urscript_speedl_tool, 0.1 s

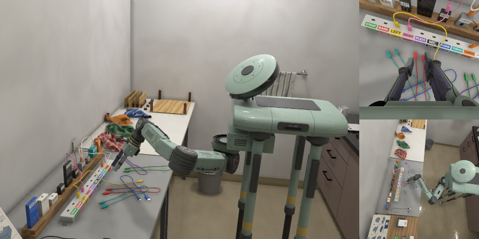R -272 766 1572, -55 84 -3, -13 -5 99, 25. Base. Camera 1734, 1 31 95, 100 -4 0

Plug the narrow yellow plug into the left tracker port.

speedl(in_tool([-0.107, 0.092, -0.025, 0.13, -0.67, -0.17]), a=5)
rq_move(202)
set_base([0.000, 0.000, 0.00])
